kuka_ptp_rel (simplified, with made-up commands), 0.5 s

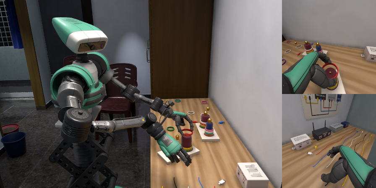R joints 66 73 -84 117 25 -69 133, 517 -324 143, 44 24 -87, 48 -88 0, 65, tips 14 7 124, 24 86 126, 7 87 125, -10 40 66, -21 39 59. L joints 50 10 -66 87 -1 -79 112, 575 -66 134, 37 -39 -84, -80 -60 -7, 56, tips 17 -11 125, 24 -78 125, 7 -87 126, -10 -42 58, -22 -40 53. Torso joints 303. Base. Camera 394 -1178 742, -5 94 -33, 100 4 -4

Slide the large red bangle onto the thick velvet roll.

R: GRIP(64.8)
L: PTP_REL {A1 -2.89, A2 -0.88, A3 -1.38, A4 -4.78, A5 -3.35, A6 5.02, A7 2.44}
L: GRIP(43.8)
L: SET_thumb({thumb_x -0.7, thumb_y 8.4, thumb_z 1.2})
L: SET_index({index_x 0.1, index_y -4.1, index_z 0.0})
L: SET_middle({middle_x 0.0, middle_y -3.5, middle_z 0.1})
L: SET_ring({ring_x 0.1, ring_y 1.1, ring_z 3.4})
L: SET_little({little_x 0.4, little_y 0.2, little_z 2.3})
